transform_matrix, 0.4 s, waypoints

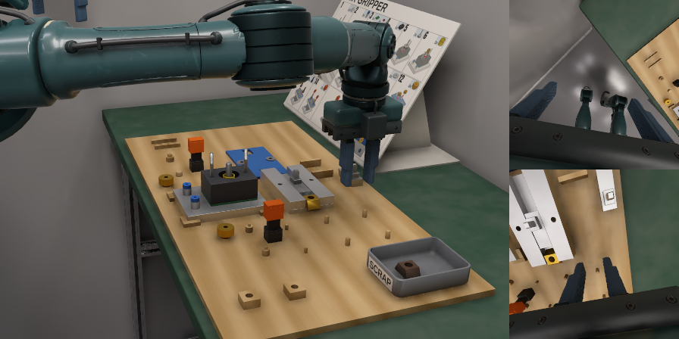R 530 -451 65, 0 0 -100, 82 -58 0, 28. L 489 169 255, 0 0 -100, 0 -100 0, 110. Base. Camera -336 -854 484, 75 52 -40, 57 -82 1
right matrix: 0.578 0.816 0.002 0.530 0.816 -0.578 0.002 -0.451 0.002 0.000 -1.000 0.065; gripper: 0.028
left matrix: 1.000 0.002 0.000 0.489 0.002 -1.000 0.000 0.169 0.000 0.000 -1.000 0.255; gripper: 0.110
base: 0.000 0.000 0.000

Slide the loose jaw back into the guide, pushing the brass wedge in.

right matrix: 0.578 0.816 0.002 0.615 0.816 -0.578 0.002 -0.402 0.003 0.000 -1.000 0.065
